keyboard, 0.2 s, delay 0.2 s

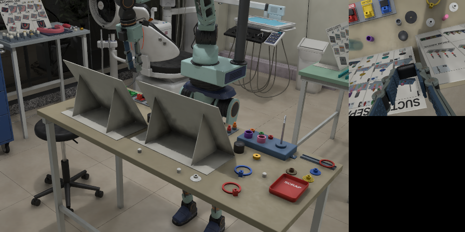R -157 510 1635, 11 99 13, 78 0 -63, 35. Base. Camera 1676, 1 41 91, 100 -3 0

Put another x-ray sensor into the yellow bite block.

> d10 f28 w39 x10
